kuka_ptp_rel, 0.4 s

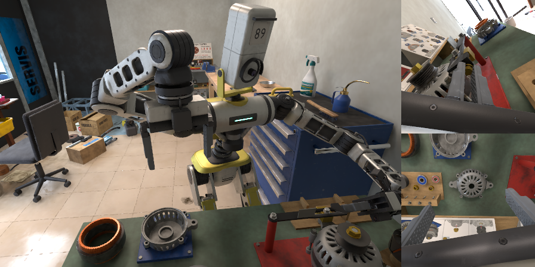R joints 144 52 -114 85 -59 113 -147, 401 -319 359, 0 0 -100, 0 100 0, 110. L joints 56 43 -62 68 -24 82 -148, 475 127 122, -22 -98 -2, -60 15 -78, 11. Torso joints 334. Base. Camera 786 -406 594, -86 30 -42, 34 94 -3

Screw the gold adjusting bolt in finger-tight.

R: PTP_REL {A1 -0.03, A2 -0.06, A3 0.00, A4 -0.04, A5 0.01, A6 -0.01, A7 0.01}
L: PTP_REL {A1 -0.85, A2 -0.40, A3 1.72, A4 -0.31, A5 -1.13, A6 0.45, A7 -6.59}
L: GRIP(0.0)
